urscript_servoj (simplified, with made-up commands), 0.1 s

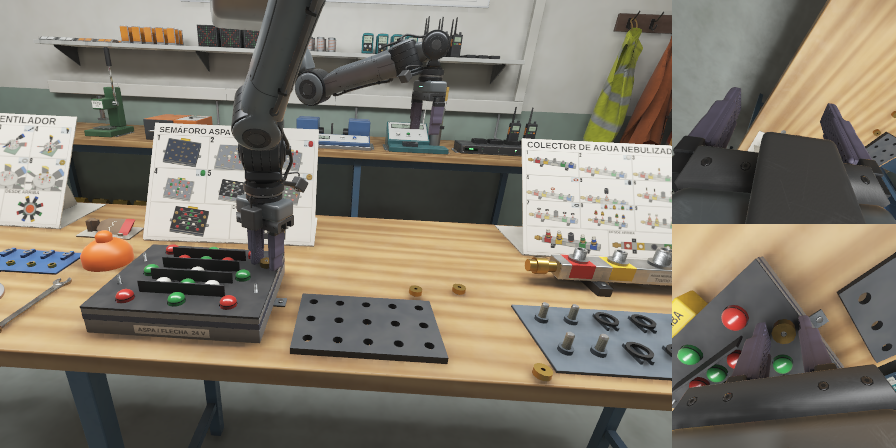R joints -14 79 -90 121 19 -40 -145, -29 -357 69, 0 0 -100, 68 -73 0, 34. L joints 24 -11 -39 89 16 -115 25, 461 -50 271, 0 0 -100, 0 -100 0, 94. Torso joints 689. Base. Camera -104 -979 399, 30 88 -38, 95 -30 4
right: servoj([-0.2424, 1.3819, -1.5781, 2.1162, 0.3293, -0.7056, -2.5376])
right: rq_move(162)
left: servoj([0.4135, -0.1948, -0.6800, 1.5472, 0.2776, -2.0027, 0.4419])
left: rq_move(0)
set_torso([0.689])
set_base([0.000, 0.000, 0.0000])

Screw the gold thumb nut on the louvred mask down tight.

right: servoj([-0.2425, 1.3816, -1.5781, 2.1162, 0.3292, -0.7057, -2.5360])
right: rq_move(254)
set_base([0.000, 0.000, -0.0001])
